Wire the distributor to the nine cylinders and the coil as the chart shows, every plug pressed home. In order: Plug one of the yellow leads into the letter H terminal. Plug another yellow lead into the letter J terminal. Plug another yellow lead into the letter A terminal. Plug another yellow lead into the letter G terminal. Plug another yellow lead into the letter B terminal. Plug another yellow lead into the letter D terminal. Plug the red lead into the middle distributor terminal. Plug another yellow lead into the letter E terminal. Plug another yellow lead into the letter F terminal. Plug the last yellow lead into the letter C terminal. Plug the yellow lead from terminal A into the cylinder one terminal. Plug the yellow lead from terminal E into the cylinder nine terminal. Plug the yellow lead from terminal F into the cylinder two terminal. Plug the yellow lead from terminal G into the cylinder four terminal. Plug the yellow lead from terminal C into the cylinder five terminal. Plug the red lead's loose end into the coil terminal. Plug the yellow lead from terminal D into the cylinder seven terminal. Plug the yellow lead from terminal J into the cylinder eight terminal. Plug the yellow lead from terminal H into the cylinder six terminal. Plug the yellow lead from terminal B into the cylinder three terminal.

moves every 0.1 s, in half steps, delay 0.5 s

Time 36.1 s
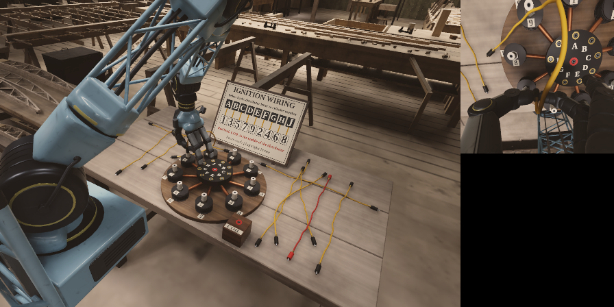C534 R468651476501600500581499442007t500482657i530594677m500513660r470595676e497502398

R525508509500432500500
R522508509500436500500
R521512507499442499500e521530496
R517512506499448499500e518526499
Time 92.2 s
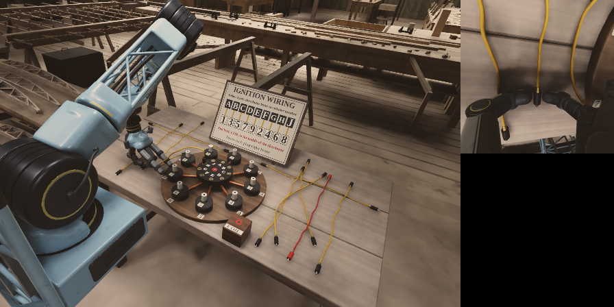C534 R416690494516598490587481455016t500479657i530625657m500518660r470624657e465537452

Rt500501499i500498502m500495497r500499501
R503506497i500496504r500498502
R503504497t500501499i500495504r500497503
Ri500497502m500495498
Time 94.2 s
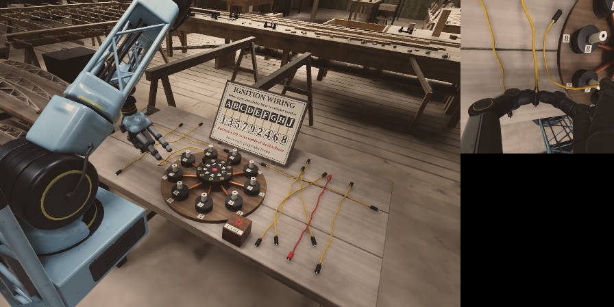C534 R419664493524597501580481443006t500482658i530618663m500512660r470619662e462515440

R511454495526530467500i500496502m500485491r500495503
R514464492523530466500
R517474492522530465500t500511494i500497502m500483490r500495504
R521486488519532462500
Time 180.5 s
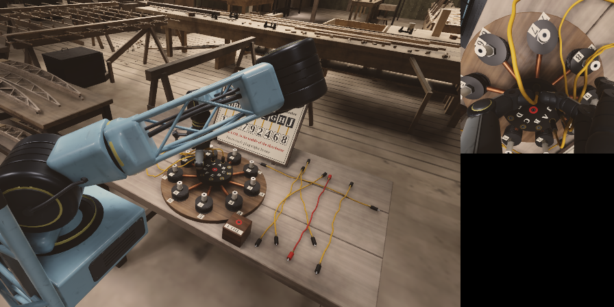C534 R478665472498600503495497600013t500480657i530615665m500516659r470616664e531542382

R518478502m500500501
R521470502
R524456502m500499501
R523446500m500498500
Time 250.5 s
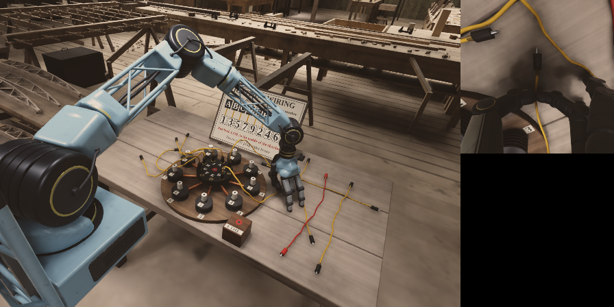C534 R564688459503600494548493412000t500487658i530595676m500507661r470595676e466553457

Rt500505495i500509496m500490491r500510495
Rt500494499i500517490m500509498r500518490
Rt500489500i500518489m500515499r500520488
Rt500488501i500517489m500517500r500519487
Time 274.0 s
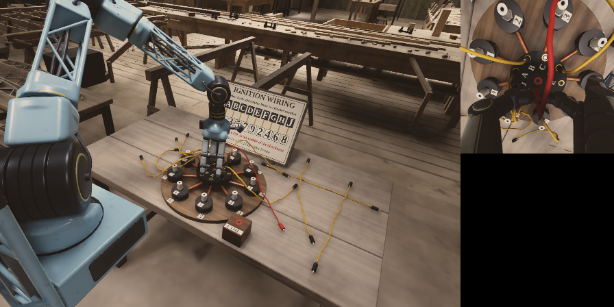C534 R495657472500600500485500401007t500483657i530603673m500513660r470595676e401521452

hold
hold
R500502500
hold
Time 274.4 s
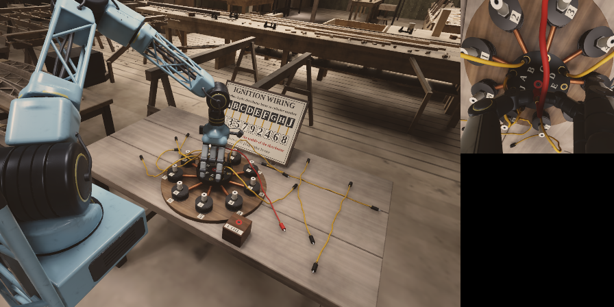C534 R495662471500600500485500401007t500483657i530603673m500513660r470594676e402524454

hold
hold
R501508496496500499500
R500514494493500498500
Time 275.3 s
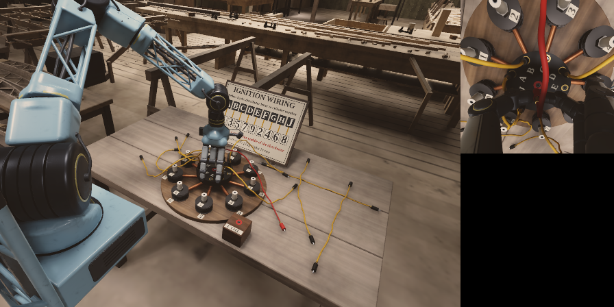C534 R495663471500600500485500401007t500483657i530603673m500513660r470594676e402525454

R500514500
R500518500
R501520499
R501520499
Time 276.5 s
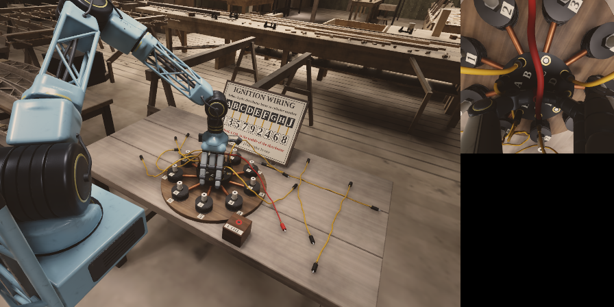C534 R495670471501600497485498401008t500483657i530603673m500513659r470594676e403530457

R501500499
hold
hold
Rt500515491i500504498m500475484r500503499
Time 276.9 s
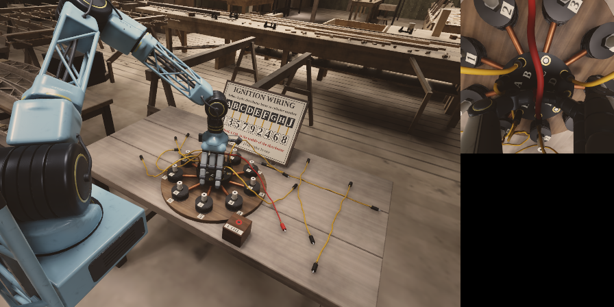C534 R495670471501600497485497401008t500483657i530603673m500513660r470594676e402530457

Rt500506496i500513491m500488492r500514493
Rt500497500i500519486m500503499r500521487
Rt500493501i500514489m500509500r500524484
Rt500493501m500510500r500518487
R501502501499500501500t500494501i500506494m500508501r500512491
R501502501t500495501m500503501
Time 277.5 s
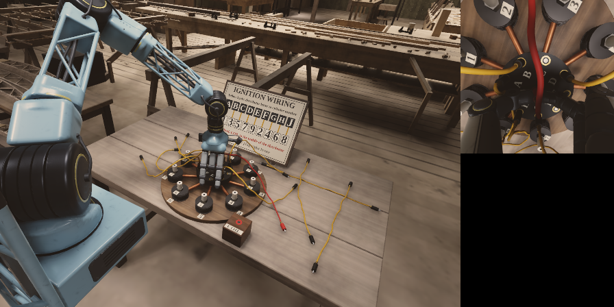C534 R495670470501600497485497401008t500482657i530605673m500513660r470596676e402530457

hold
R499498501m500499500
R494492503i500501500
R487484504
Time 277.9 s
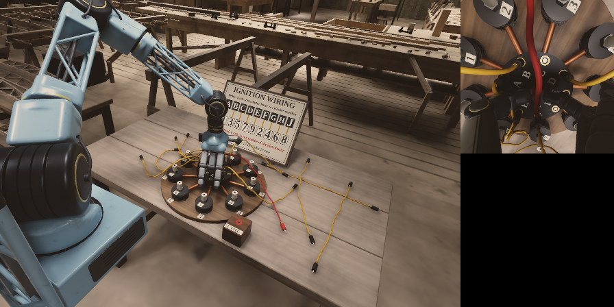C534 R495669470501600497485497401021t500477657i530620661m500521660r470621660e402530457

R482474504t500499501
R477462505
R476450504t500500501
R480448502t500501500e471472478
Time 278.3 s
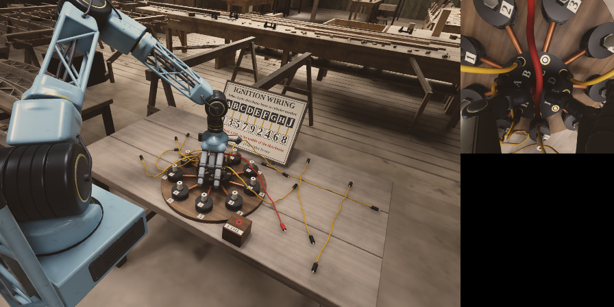C534 R494669470501600497485497401025t500474658i530624657m500523660r470625657e402530457

R490452501
R500454500t500502499
R506448497
R509444492500496500500
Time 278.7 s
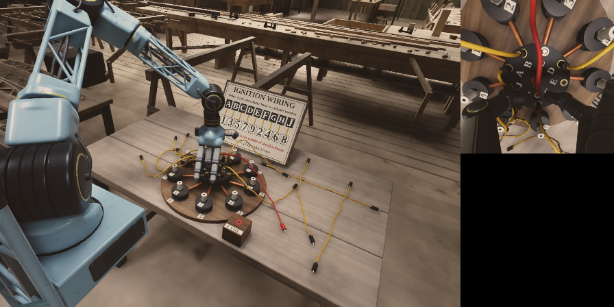C534 R490663471501600496484497401026t500473658i530625657m500522660r470625657e398526454

R516444488500492500500e502470482
R529450481499484501500
R544458471499474501500
R559472460497466500500
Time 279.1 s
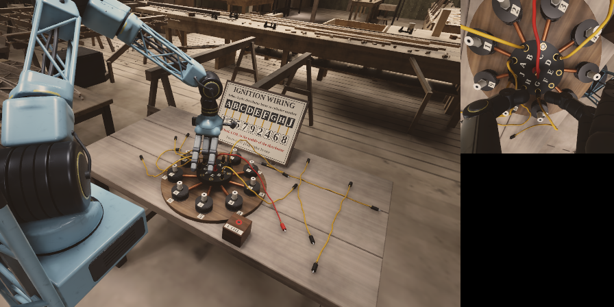C534 R488652471501600496485497401025t500474658i530625657m500522660r470625657e394520449

R570484449499462499500
R577498445499458499500e574482496
R583508442497456500500e579488499
R586516439497456500500e588492499
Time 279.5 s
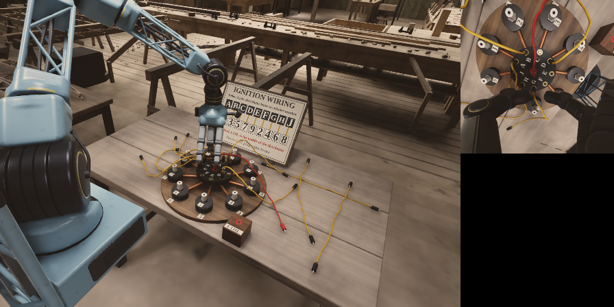C534 R492642469501600496491497400024t500475658i530625657m500522660r470625657e395513445

R586522439499458499500e591494496
R586526439499458499500e592498495
R586528439499458499500e595500492
R586532439499458499500e595504489
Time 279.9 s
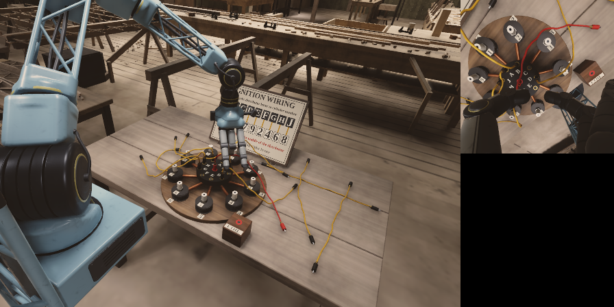C534 R508638457502600496523495403024t500475658i530625657m500522660r470625657e408507443

R585534438500460497500e596506485
R583536439500460497500e597508482
R583538442500458497500e598512478
R583540442500458497500
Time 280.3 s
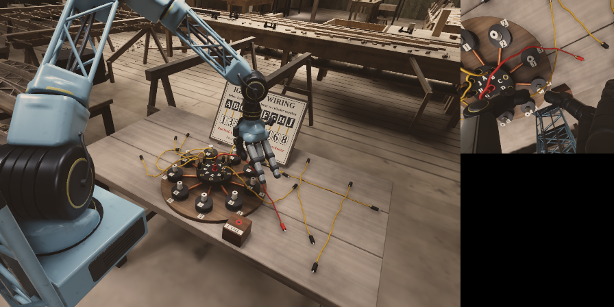C534 R524642446503600495550494414024t500475658i530625657m500522660r470625657e428506442

R585540441500458497500
R582540441500458497500
R580542442500458497500
R576540446500460497500e588524462
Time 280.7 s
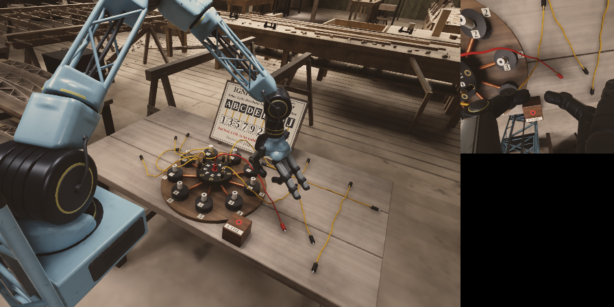C534 R545651431505600496577494436024t500475658i530625657m500522660r470625657e449507439

R569538450500460497500
R560536456500462497500
R553532463500466497500
R543528470500472497500
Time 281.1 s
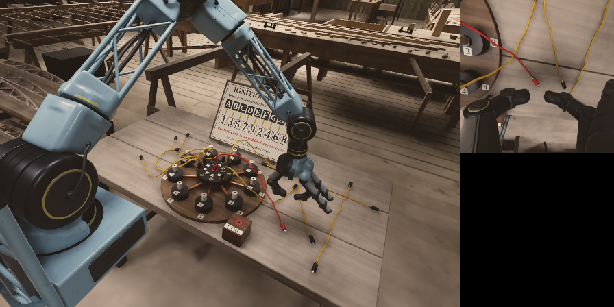C534 R562660419507600497593493464024t500475658i530625657m500522660r470625657e471511432

R533524477500476497500
R520518483501484499500
R511512492501492499500
R504510496
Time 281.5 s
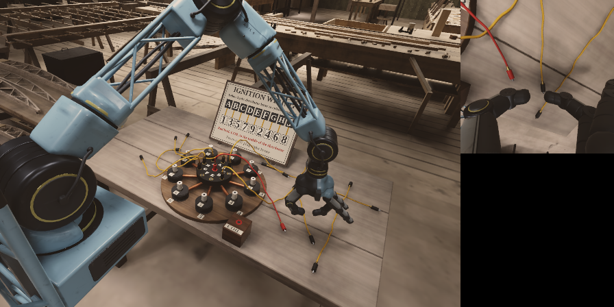C534 R577668408508600499599492493024t500475658i530625657m500522660r470625657e489516424

R500512500
R499512501
R500510500
hold
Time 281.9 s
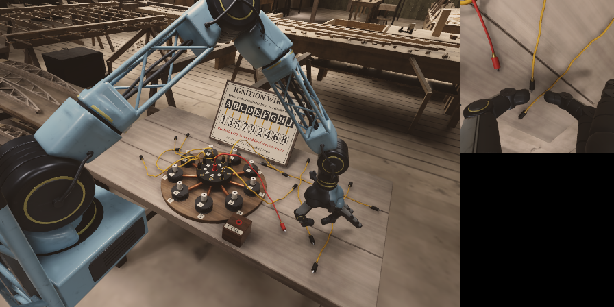C534 R583673404508600501599492508024t500475658i530625657m500522660r470625657e498519417

hold
hold
R496512499500502500500
R494528497497504500500
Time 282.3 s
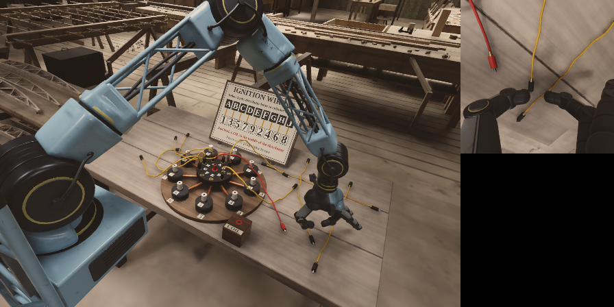C534 R583676404509600501599491509024t500475658i530625657m500522660r470625657e500520417

R492540494497504500500e505530517
R490544493497506500500e507530516
R490544493
R497540497
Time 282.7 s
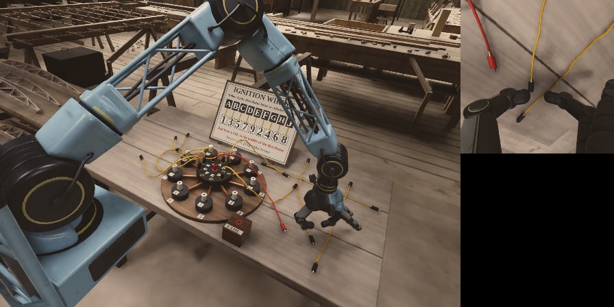C534 R583676404509600501599491508024t500475658i530625657m500522660r470625657e500521417

R500534500
R499524501
R499512501
hold
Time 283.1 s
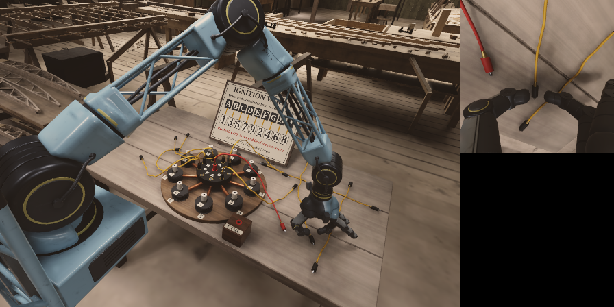C534 R581685402509600499600491505024t500475658i530625657m500522660r470625657e502526419

Rt500499502
Rt500498503
Rt500499503m500498500
Rt500502502m500495500
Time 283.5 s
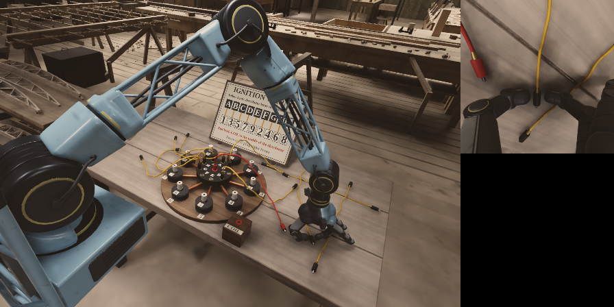C534 R581690402509600499600492505023t500476656i530625657m500522660r470625657e505530419

Rt500503502
Rm500495500
Rt500503502m500495500
R503506500m500495500
Rt500502502m500495500
Rt500499501m500500499
Rt500504498i500498502m500491494r500497503
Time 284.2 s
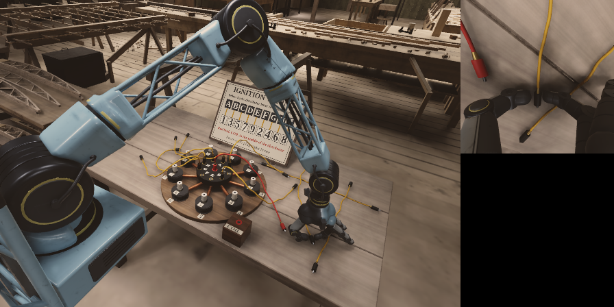C534 R581690402508600499600492505017t500478656i530625657m500519660r470625657e505530419

Rt500510495i500495505m500481488r500493506
Rt500515492i500491508m500474483
Ri500491507m500477485r500492506
R503500500t500515493i500492506m500476485r500492506
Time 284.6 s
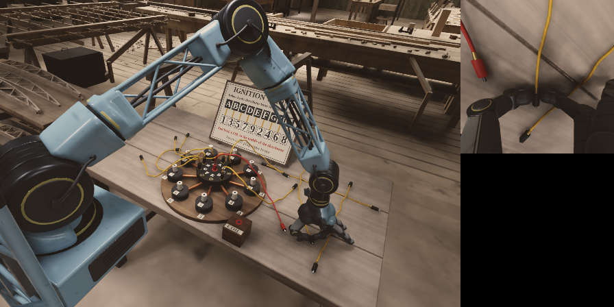C534 R581690402508600499600492505010t500481657i530625657m500514661r470625657e505530419

R501496501i500492506r500492506
R500488500i500492505r500492505
R500474500i500492505r500492505
R504460501r500492505
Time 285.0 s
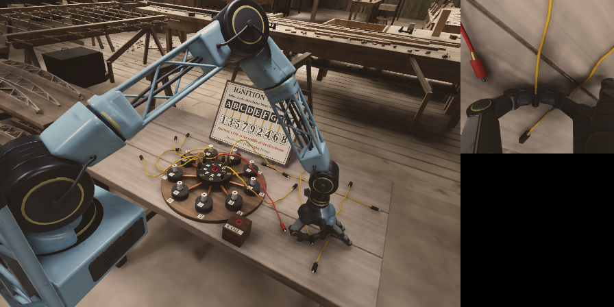C534 R581691402508600499600492505006t500482655i530619662m500511658r470619662e505530419

R506448506i500494504r500492505
R507440507i500494503r500492504
R515430510e469472511
R522420515
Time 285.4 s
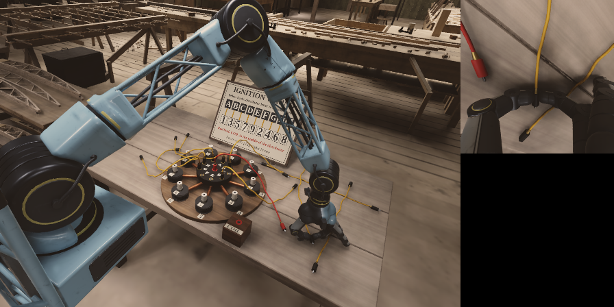C534 R581689402509600499600491505006t500483656i530608670m500511659r470609669e504530419

R531408523501500501500i500497501r500496501
R536398526503500500500i500496502
R533394526507500502500
R529392527510500502500e482458476
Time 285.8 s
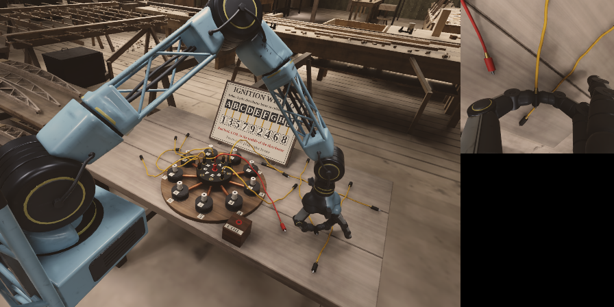C534 R583677403509600499599491505006t500483656i530601674m500511659r470599674e500523419

R524390527514500500500e482454470
R516388529517500503500e481448463
R511386528520498503500e485448456
R511388526523498503500e487450452
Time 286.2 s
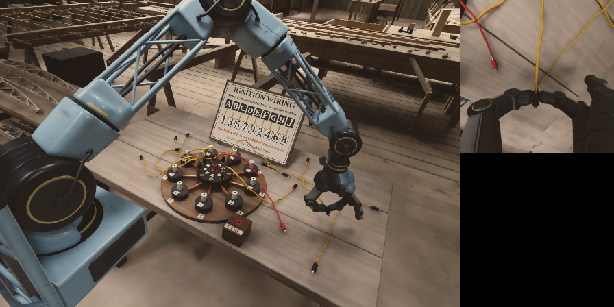C534 R590657408509600501599491504005t500483656i530597675m500511659r470595676e494516419

R511388528525500503500
R509388527525500503500
R509390527528500503500
R509392527531500503500
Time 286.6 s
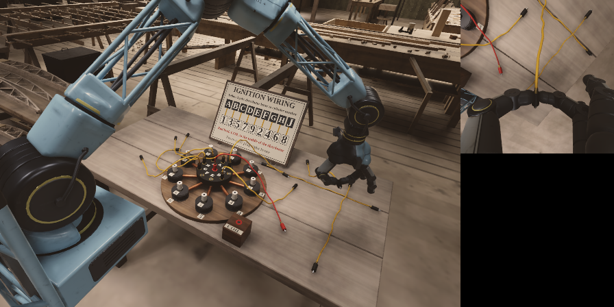C534 R594633415508599511600492504005t500483656i530596676m500511659r470594676e489506413

R509394524531498503500e495472452
R504402518531498503500e495476457
R494426508530500502500
R483454488528500503500
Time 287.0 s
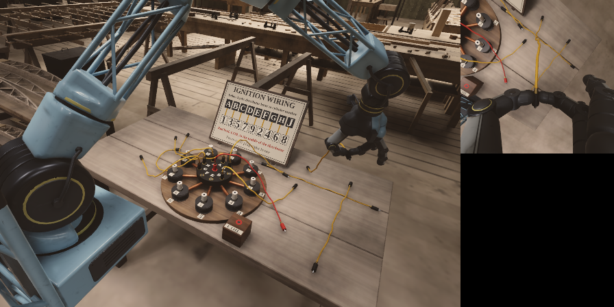C534 R596612420507596526600492503005t500483656i530596676m500511659r470594676e486495402

R465484464530500502500
R450506445532500502500
R436522428534500503500
R431530419534500503500
